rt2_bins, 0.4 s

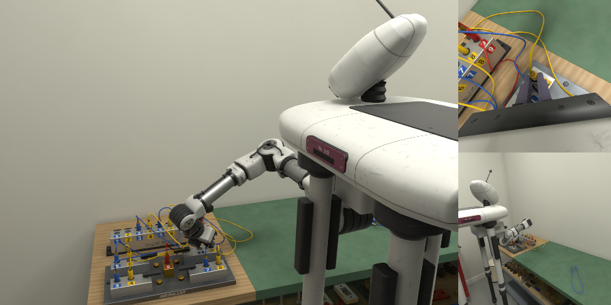R 626 289 71, 48 -46 -75, -71 -71 -1, 13. Base. Camera -578 532 774, 92 -25 -29, -27 -96 -2

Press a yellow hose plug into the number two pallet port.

0 128 128 136 128 128 128 255 128 128 128
